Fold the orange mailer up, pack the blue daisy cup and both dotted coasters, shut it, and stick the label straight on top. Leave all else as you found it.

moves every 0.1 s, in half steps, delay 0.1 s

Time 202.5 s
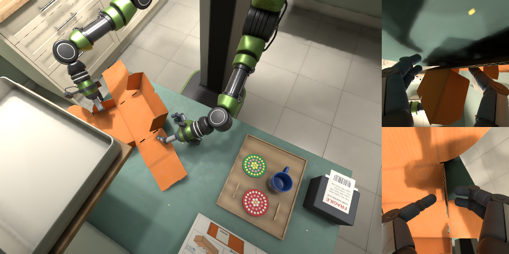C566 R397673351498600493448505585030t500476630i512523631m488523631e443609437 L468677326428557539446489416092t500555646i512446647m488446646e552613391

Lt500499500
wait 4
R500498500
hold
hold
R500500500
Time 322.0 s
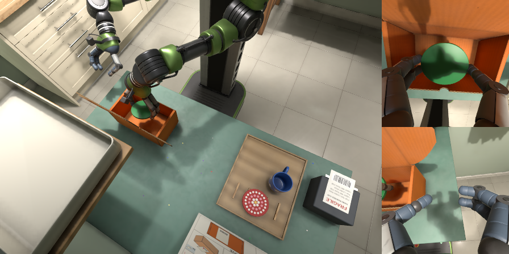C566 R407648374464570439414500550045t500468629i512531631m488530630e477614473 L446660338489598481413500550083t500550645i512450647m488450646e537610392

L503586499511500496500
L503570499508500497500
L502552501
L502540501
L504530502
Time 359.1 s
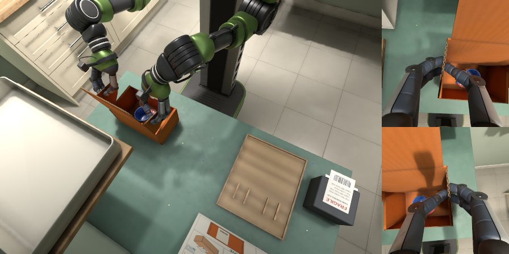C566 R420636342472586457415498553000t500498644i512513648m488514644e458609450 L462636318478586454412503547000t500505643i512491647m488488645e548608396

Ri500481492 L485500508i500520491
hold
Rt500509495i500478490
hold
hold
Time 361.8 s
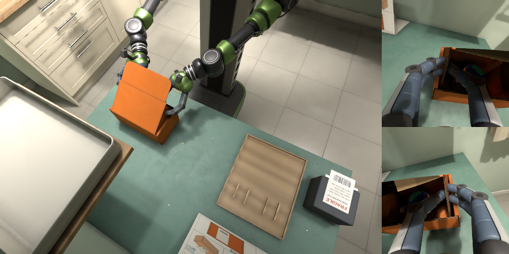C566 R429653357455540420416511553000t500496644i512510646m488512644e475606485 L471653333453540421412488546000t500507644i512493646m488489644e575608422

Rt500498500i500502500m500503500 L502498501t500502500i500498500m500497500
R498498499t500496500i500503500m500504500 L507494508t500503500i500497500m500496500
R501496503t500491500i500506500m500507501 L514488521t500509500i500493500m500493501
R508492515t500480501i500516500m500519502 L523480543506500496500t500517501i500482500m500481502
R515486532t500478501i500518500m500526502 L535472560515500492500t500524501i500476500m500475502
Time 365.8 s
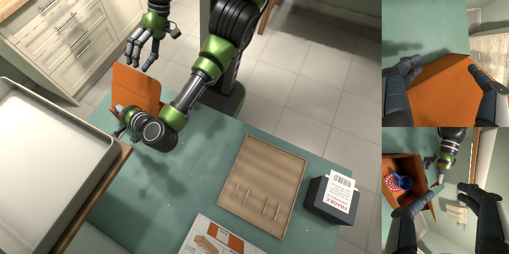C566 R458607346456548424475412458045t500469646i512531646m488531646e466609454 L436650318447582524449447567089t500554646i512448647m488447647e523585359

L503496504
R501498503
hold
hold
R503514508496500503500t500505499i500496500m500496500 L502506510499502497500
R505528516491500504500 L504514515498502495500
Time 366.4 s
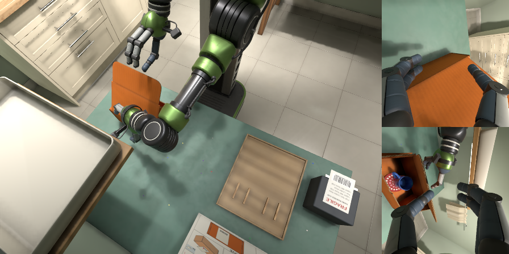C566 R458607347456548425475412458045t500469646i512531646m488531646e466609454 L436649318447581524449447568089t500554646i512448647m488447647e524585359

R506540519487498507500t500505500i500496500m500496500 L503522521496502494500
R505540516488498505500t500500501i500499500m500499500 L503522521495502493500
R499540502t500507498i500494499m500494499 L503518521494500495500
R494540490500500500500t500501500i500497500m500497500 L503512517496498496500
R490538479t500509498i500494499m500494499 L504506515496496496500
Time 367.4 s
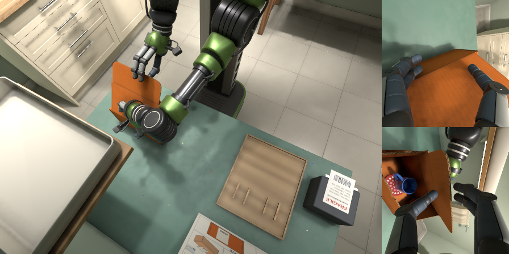C566 R457621345455544423478410462031t500476645i512524647m488524647e464610462 L437655323453586519444454569089t500554646i512448647m488447647e526591366

L501498503
hold
Rt500505500i500495500m500495500
L501498503
Rt500505500i500494500m500495500
Rt500505500i500494500m500495500
Rt500505500i500495500m500495500
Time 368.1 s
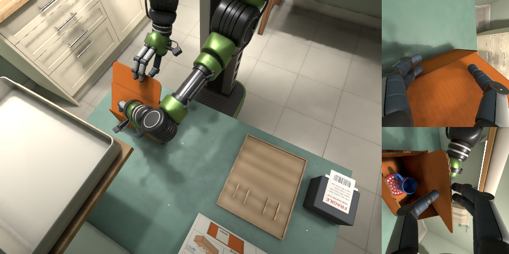C566 R457621345455544423478410462023t500479646i512519647m488519647e464610462 L437655323453586519444454569089t500554646i512448647m488447647e526591366

Rt500505500i500494500m500495500
Rt500505500i500494500m500494500
Rt500505500i500494500m500494500
Rt500505500i500494500m500494500
Rt500505500i500494500m500494500
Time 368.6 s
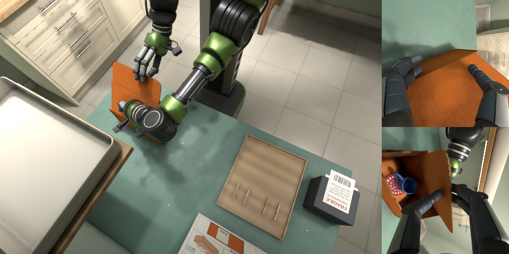C566 R457621345455544423478410462008t500487646i512511647m488512647e464610462 L437655323453586519444454569089t500554646i512448647m488447647e526591366

Rt500505500i500494500m500494500
Rt500506497i500494497m500495497
R499500502t500517490i500486492m500486492
Rt500527482i500478486m500478487
Rt500529481i500476486m500477487
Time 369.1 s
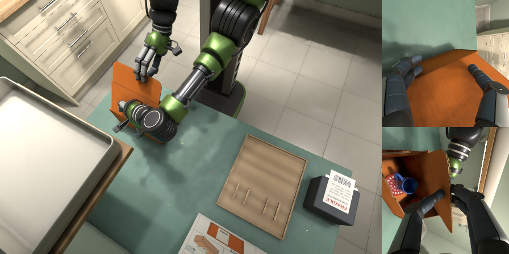C566 R457621345455544423478410462000t500491645i512507647m488507646e464610462 L437655323453586519444454569089t500554646i512448647m488447647e526591366

Rt500527483
Rm500477487
hold
Rt500526484
hold
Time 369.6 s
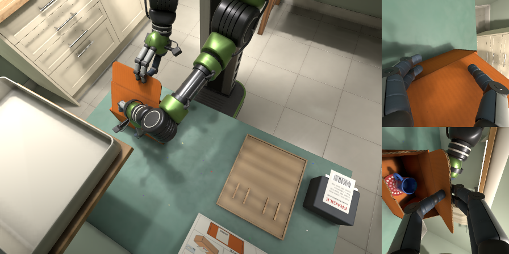C566 R457621345455544423478410462000t500493644i512507646m488507646e464610462 L437655323453586519444454569089t500554646i512448647m488447647e526591366

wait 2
R503500504491500504500
R503502504476500513500
R504506506463500520500
R504508509457500523500
R506510510456500525500
R507512513454498524500
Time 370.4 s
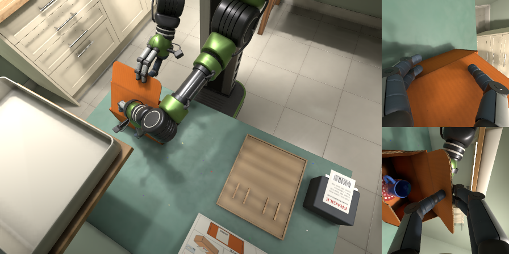C566 R457621345452530418485405474000t500493644i512507646m488507646e462610469 L437655323453586519444454569089t500554646i512448647m488447647e526591366

R507516513454498526500
R508520515454498526500t500525485i500474485m500475486
R510526516455498527500
R513534518457498523500
R513542515463498520500
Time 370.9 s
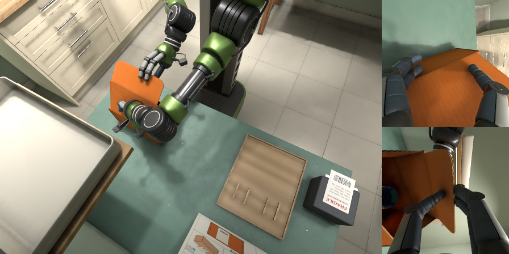C566 R458625348449490414505400508000t500493643i512508647m488509647e458608478 L437655323453586519444454569090t500554646i512448647m488447647e526591366

R510548512472498515500
R503548504484498510500
R499548497
R494548490496500503500t500523487i500473484m500474485
R490548484 Lm500503500
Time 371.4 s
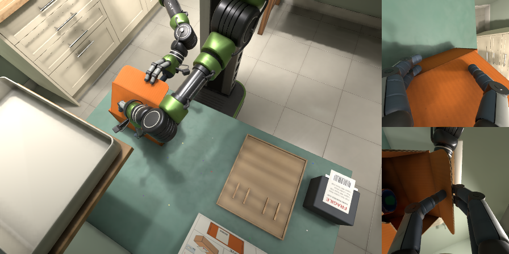C566 R459634350452470417515405526000t500494643i512508647m488508646e458608477 L437655323452586519445454570091t500554646i512448647m488445647e526591365

R487546478 Lm500504500
R483542471t500524486i500475486m500476487
R484532474 Lm500504500
Rt500526484i500477487m500478488
hold
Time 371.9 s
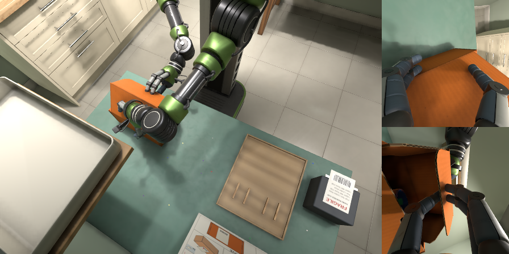C566 R457643346453468418516405528000t500491645i512506645m488506645e461609471 L437654323452586519444454569091t500554646i512448647m488446646e526591365

hold
Rt500528482 Lm500504500
hold
R497504496505500498500t500515493i500488495m500488495
R496504496509500496500t500499500i500499500m500499500
R496506496513500493500t500499500i500501500m500501500 L502502505501498498500m500504501
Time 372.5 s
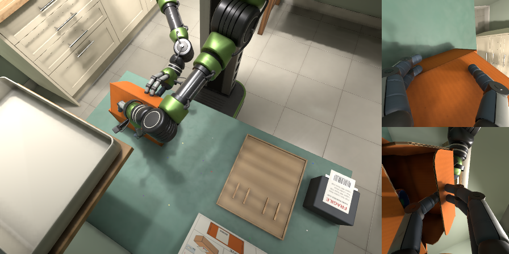C566 R457644345453468418516405527000t500490646i512506646m488506645e461609470 L437654323452586519444454569090t500554646i512448647m488447646e526591365

R496506496519500489500t500498499i500503500m500503500
R495506497524502487500t500498499i500504500m500504500
R496506498530502484500t500493499i500508500m500508500 L502500505
R497508501537502480500t500483499i500518500m500518500
R499510502541502476500t500485500i500520500m500520500 Lt500499500
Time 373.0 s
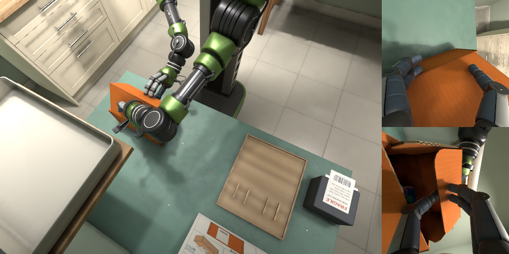C566 R456646344450485414508401513013t500484645i512514646m488514645e461609472 L437654323452586518444454569090t500555646i512448647m488447647e526591365

R500510504546500474500t500491500i500518500m500518500
R504510506550500471500i500511499m500512500
R504508509555500469500t500501500i500504500m500505500 Lm500503500
R506506510558500469500t500506499i500493500m500494500 L502502505498502499500
R506504510559500467500i500490500m500490500 L502502505498504499500
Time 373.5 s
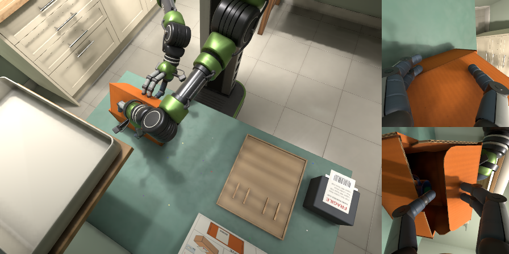C566 R456649345451524417488403479047t500473645i512537646m488537646e461609472 L437654323452586519443454568090t500554645i512448647m488447647e526591365

R507504508556498468500t500505499i500489500m500490500 L502500505
R507504508551498469500t500503499i500491500m500493500 L502500505498504499500
R507506508546498474500t500503499i500492499m500494499 L504500506498506499500
R508510511538500477500t500494502i500499501m500500501 L504500509496508500500
R509518513529500481500t500493502 L505502512491512500500
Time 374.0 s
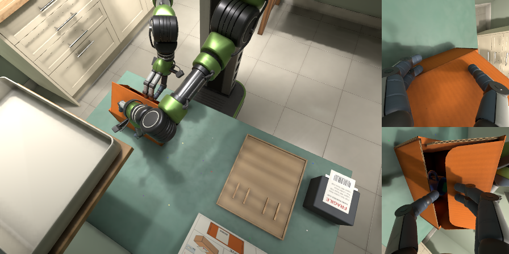C566 R458651348460562432469422446028t500479644i512524645m488524645e464610463 L437655323453586519446455571089t500554645i512448647m488448647e525591365

R511526514520500487500i500504502m500504502 L505504513487514498500m500501501
R509530513 L506504514486516497500m500501500
R509532513500500500500i500503501m500503501 L506506514485516495500m500499500
R510532516492498503500m500503501 L506506514485516495500m500498500
R513532520484498510500 L505510513484516492500m500498500
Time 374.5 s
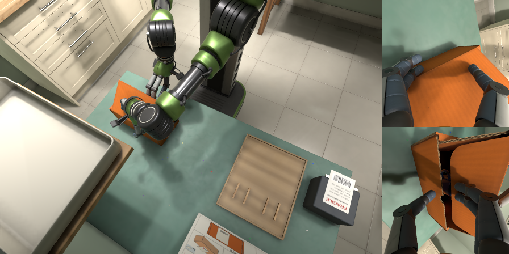C566 R459656350464571439464429439037t500472646i512526647m488526646e464610459 L438655325455588516452461579089t500555645i512448647m488449647e525591367

R513528522475498514500m500503501 L505512516484516488500
R512520521475500514500i500502500 L505512513484514488500
R506510514482500509500 L504510511
Ri500501500m500504501
L504510506497502496500
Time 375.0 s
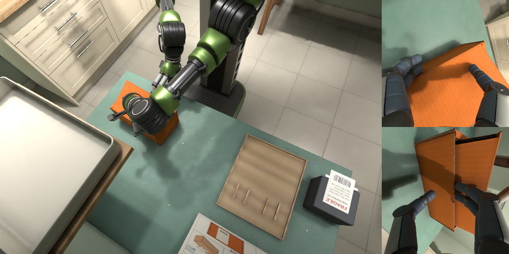C566 R462662354458558430471418450037t500472646i512528647m488526647e463610468 L438656326461592510458472586091t500555645i512448647m488447647e524591368

L504508504t500498501
R501498498i500500499m500505501
Rt500503500i500497500m500500501 Lt500497501
R507492508t500505500i500495500m500495500
R513486518t500505500m500495500
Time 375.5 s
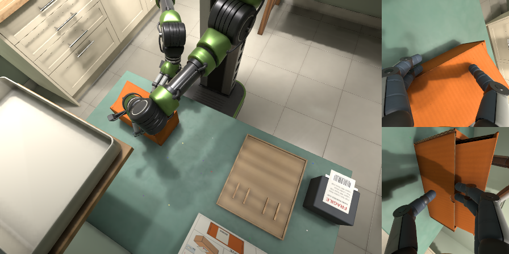C566 R461662354458557430471418450034t500474646i512526647m488524647e463610469 L438656326462592511458472586091t500555645i512448647m488447647e524591368

R510474521501500498500t500505500i500495500m500495500
R500460513504502497500t500505500i500495500m500495500 Lt500496501
R487446503507504495500t500505500i500495500m500495500
R481436493510506494500t500505500i500495500m500495500 Lt500496500
R477432488510506494500t500505500i500495500m500495500 Lt500496500
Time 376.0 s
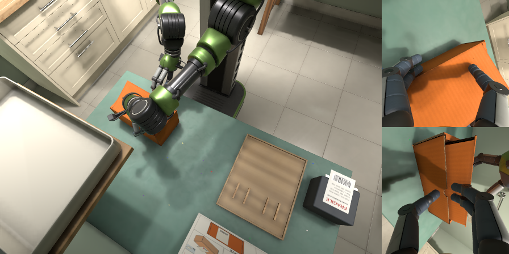C566 R462654356459560431469420449019t500481646i512519647m488517647e462609470 L438656326462592510458472586090t500555646i512448647m488447647e524591368

R476430486512506495500t500505500i500495500m500495500
R470434485512506495500t500505500i500495500m500495500
R467438481512506495500t500505500i500495500m500494500
R458450477513504493500t500505500i500495500m500494500 Lt500495501
R451462469513502493500t500505500i500495500m500494500
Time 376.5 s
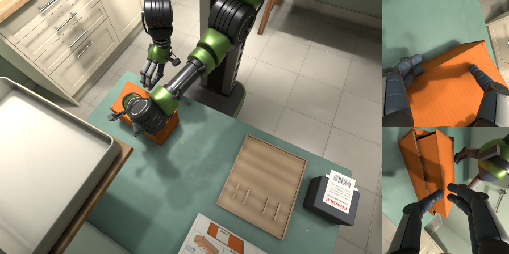C566 R455640353459567438463426444004t500489646i512512647m488509647e464610462 L438656326462592510458472586090t500555645i512448647m488447647e524591368

R448488465513502493500t500505500i500494500
R452516467513502493500t500502500i500497500m500499500
R468532480t500507497i500494498m500494498 L504498502
R488534496t500517491i500487494m500486493 L504486500
R503530508t500526484i500480489m500478488 L515464496
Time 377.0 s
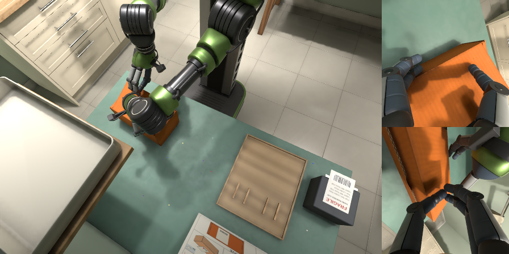C566 R446641347463574445458433438000t500495645i512505646m488504647e463609451 L438656326462592511458473586089t500554646i512448647m488447647e524591368

R510528516t500521486i500483490m500481489 L529442490t500498500
R510526516t500513493i500490495m500488494 L550436485496494500500t500502500
R509528513t500506496i500494497m500494496 L569442483493486501500t500503500
R508530511t500500499i500499500m500498499 L589456484489474504500
R506532510t500496501i500502500m500501500 L605466483487464505500t500502500
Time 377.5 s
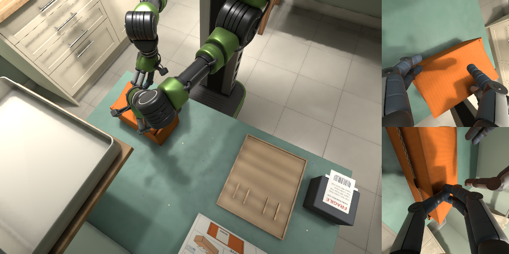C566 R447647349462574445458433438000t500499643i512503645m488502646e464609454 L447645323462592506454476585088t500552646i512448647m488447647e530596371

R507530508i500502500 L616476482484458505500
R505530507i500501500m500501500 L620478484482454505500t500501499
R504530506 L620480484481454506500
R502532505t500498501 L615478484481454506500
R500524504 L587484487485466504500
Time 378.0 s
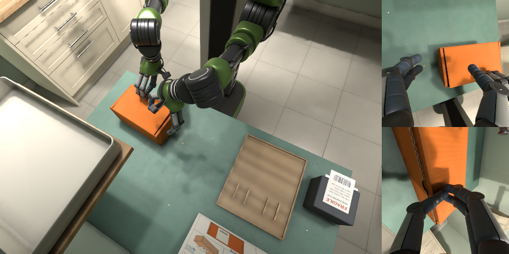C566 R448654350462574445458433438000t500497643i512505646m488504646e464610456 L472640318459590482430482569089t500554645i512448647m488447647e548606388

R501514503
hold
L502500501
hold
hold
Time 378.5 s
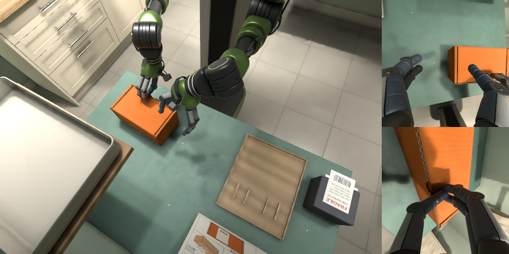C566 R448657351462574445458433438000t500497643i512505646m488504646e464610457 L480638316461588473423485561090t500554645i512448647m488447647e554609396

hold
Rt500497500m500501500
hold
L499500502
Rt500498501
L499500502
L499500502
hold
Ri500499500
L502498501498500499500t500497500i500502500m500502500
R502490505 L519496489479508494500t500488500i500511500m500510500
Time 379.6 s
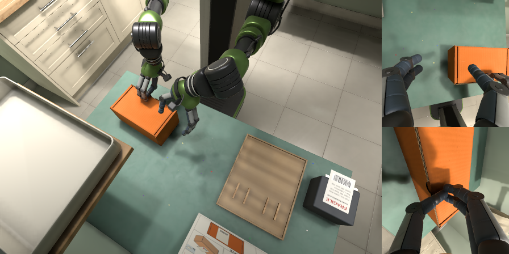C566 R448656351462574445458433438000t500496642i512505646m488504646e464610457 L480638316461588473423485562090t500554645i512448647m488447647e554609396

R504478506 L540494473456520485500t500487500i500512500m500511500
R501464512 L559490462436532477500t500487500i500512500m500511500
R496456516 L566484461429540472500t500488500i500512500m500512500
R485448522 L567482469429544467500t500488500i500512500m500512500
R476444526 L565478472433544464500t500488500i500512500m500512500
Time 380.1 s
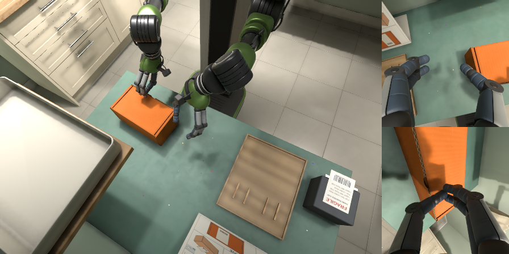C566 R448651352463574445458433438000t500495643i512504646m488504646e464610458 L489636309464578449436519574056t500536645i512464647m488463647e556609400

R473452522500506496500 L563476480436546462500t500488500i500512500m500512500
R474466516501516489500 L562474488440550459500t500498500i500502500m500502500
R479480505499526484500m500500501 L563474500446552455500t500489497i500509498m500510498
R480490499500532482500 L562474506450554453500t500497500i500505500m500506500
R482496496499532479500t500500501m500499500 L562478515456554449500t500490497i500509498m500509498
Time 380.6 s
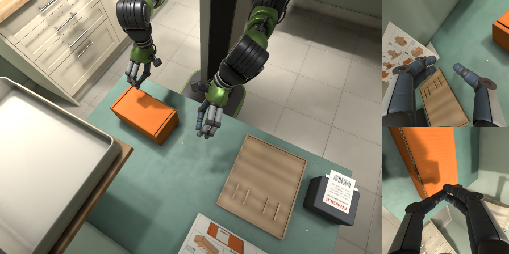C566 R443643356462577448448436443000t500495643i512504646m488504646e464610458 L503631305461560430476567571028t500522644i512477646m488476646e560610407

R482496496500534478500 L564480520460556446500t500502502i500500501m500500501
R482496496500534478500 L568492516469552451500t500502501i500499500m500500501
R482496496500534478500 L570506503476546459500i500498501m500499501
R482498496499534479500 L576528473486532475500
R480498495499534479500 L581546444494520490500
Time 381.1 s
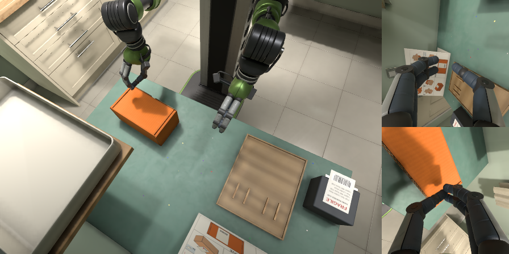C566 R439642355463582457428445457000t500495644i512504646m488504646e462609453 L516629307454556431523582552025t500521645i512479646m488479647e562610414

R482498496499534479500i500499500 L590556426498510504500
R481496493500534478500m500499500 L598558424500506509500
R482496496500534478500 L608554431497502510500
R482496496500534478500t500501500 L615550439495502511500
R481496497499534479500m500498499 L620544448493500510500
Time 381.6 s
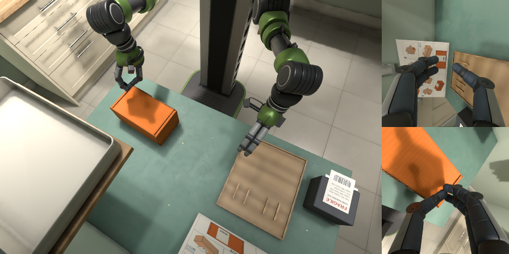C566 R435642353467588466411459480000t500495644i512504646m488504647e460609449 L537641291447554435528584546026t500522645i512479647m488479647e561610406

R482496496499534479500 L624540457492498512500
R481496497499534479500 L629538466491496509500
R482496496497534479500 L632536472489496508500
R479496496497534479500 L633532479487494507500
R479498496500534478500 L635530489487494507500
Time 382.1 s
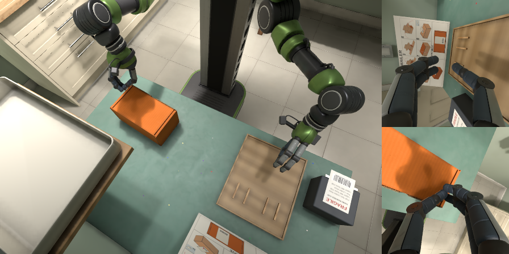C566 R431642352474593473404474505000t500496644i512504646m488504646e458608446 L564650281443545431521589541026t500522645i512479647m488479647e565609396

R479498496500534478500 L635526498487492507500
R479498496500534478500 L638524506487490505500
R481498497499534479500 L636522514485490504500
R479496496499534479500 L634522522484488501500
R479496496499534479500 L632518530484488501500
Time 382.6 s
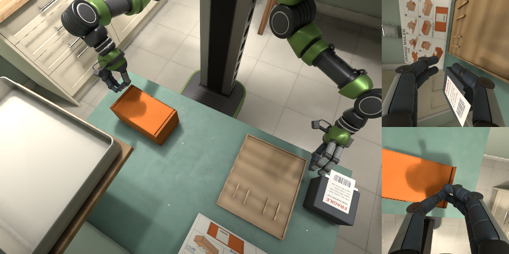C566 R427641351483596478405490529000t500496644i512504646m488504646e456608444 L594656281445535424514594532026t500522645i512479647m488479647e574607389

R479496498499534479500 L633518537485488499500
R480498499497534479500 L631516543485486499500
R480498499497532479500 L626516547486486497500
R485498499499524484500 L592510539489488499500
Rt500501500 L550504525
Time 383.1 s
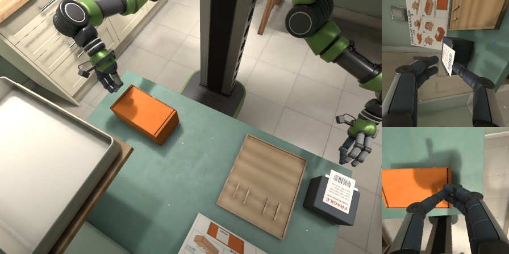C566 R423641350494598480415505552000t500496644i512504646m488504646e453607444 L622660288452525416512597522026t500522645i512479647m488479647e585604387

hold
L501498503
hold
Rm500498499 L497500501498500499500
L493514487489500504500
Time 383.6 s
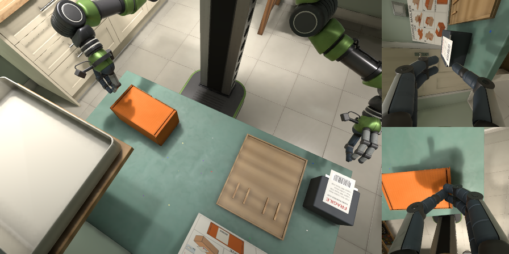C566 R423641350495598481417507555000t500496644i512504646m488504646e453607443 L626660289454524415511597521026t500522645i512479647m488479647e588603387

L482530469477502511500
L477540457471502514500
L476538454473500513500
L479526461482498509500
L480514468
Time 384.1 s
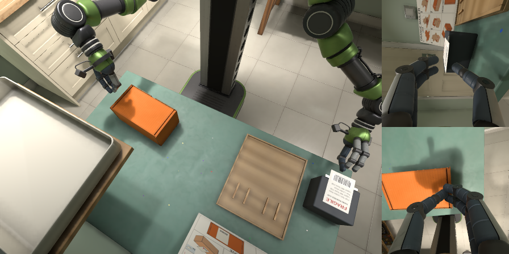C566 R423641350495598481417507555000t500496644i512504646m488504646e453607443 L622666282451506413503600505026t500522645i512479647m488479647e594599380

L480504472
L483500476
L487498480
hold
hold
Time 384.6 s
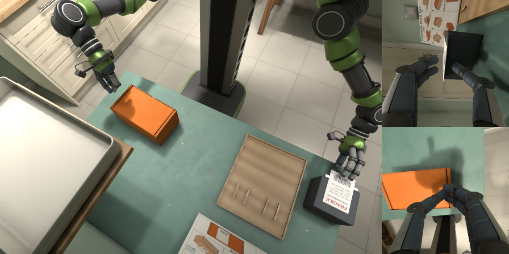C566 R423641350495598481417507555000t500496644i512504646m488504646e453607443 L618668276452504412502600503026t500522645i512479647m488479647e598594373

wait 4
L499496502
hold
hold
L498496504
hold
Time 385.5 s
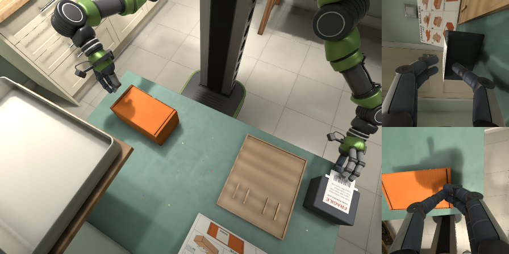C566 R423641350495598481417507555000t500496644i512504646m488504646e453607443 L619668276452504412502600503026t500522645i512479647m488479647e598594373

Rm500497499
hold
Lt500496500i500505500m500506500
hold
Lt500496500i500505500m500506500
Lt500496501i500505500m500506500
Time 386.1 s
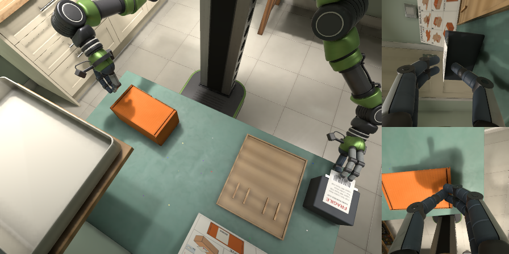C566 R423641350495598481417507555000t500496644i512504646m488504647e453607443 L618667276452504412502600503022t500520645i512481647m488482647e597595373

Lt500496501i500505500m500506500
Lt500495500i500505500m500506500
Lt500494500i500505500m500506500
Rm500498499 Lt500494500i500505500m500506500
Lt500494500i500505500
